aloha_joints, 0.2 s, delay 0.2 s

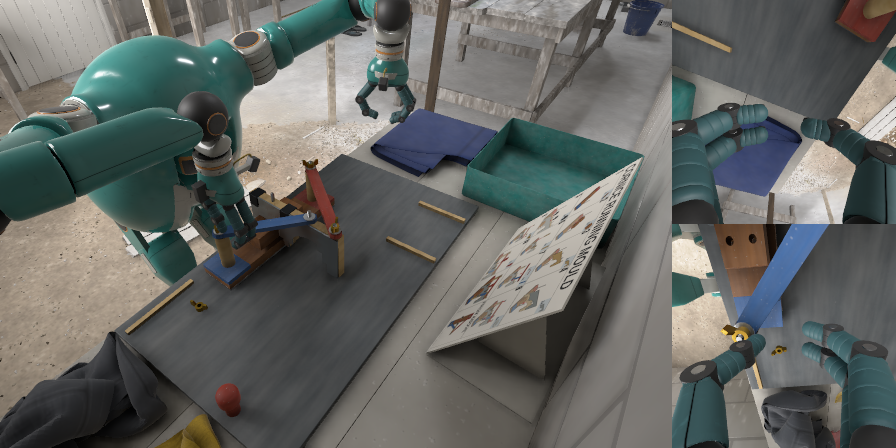R joints 126 73 -77 130 -70 87 -92, 375 -141 157, -1 0 -100, 100 -6 -1, 35, tips 0 -27 145, 12 26 147, -12 25 146. L joints 113 96 -65 117 -69 98 -109, 428 305 204, 0 -1 -100, -94 -35 1, 28, tips 0 24 129, 12 -22 131, -12 -22 131. Torso joints 376. Base. Camera 870 -473 686, -45 59 -67, 81 59 -2
[1.980, 1.668, -1.130, 2.042, -1.202, 1.711, -1.901, 0.22, 0.000, 0.024, 0.129, 0.012, -0.022, 0.131, -0.012, -0.022, 0.131, 2.193, 1.268, -1.348, 2.268, -1.225, 1.519, -1.602, 0.28, 0.000, -0.027, 0.145, 0.012, 0.026, 0.147, -0.012, 0.025, 0.146, 0.376, 0.000, 0.000, 0.000]

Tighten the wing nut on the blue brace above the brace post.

[1.979, 1.668, -1.130, 2.042, -1.202, 1.711, -1.901, 0.23, 0.000, 0.023, 0.129, 0.012, -0.022, 0.131, -0.012, -0.022, 0.131, 2.185, 1.324, -1.318, 2.368, -1.208, 1.513, -1.626, 0.27, 0.000, -0.026, 0.145, 0.012, 0.026, 0.147, -0.012, 0.026, 0.146, 0.376, 0.000, 0.000, 0.000]
